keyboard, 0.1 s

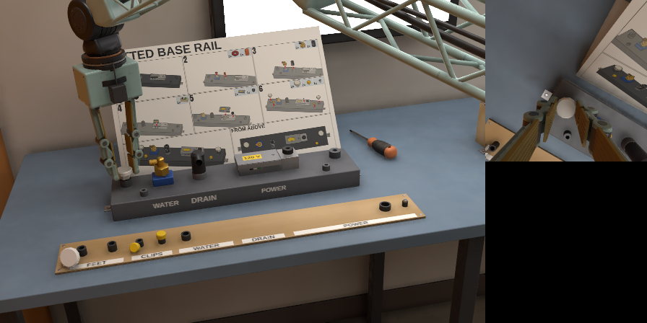R -310 580 1182, 0 100 0, 84 0 55, 36. Base. Camera 677, -3 45 89, 100 6 0

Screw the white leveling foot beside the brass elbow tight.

> e9 x6
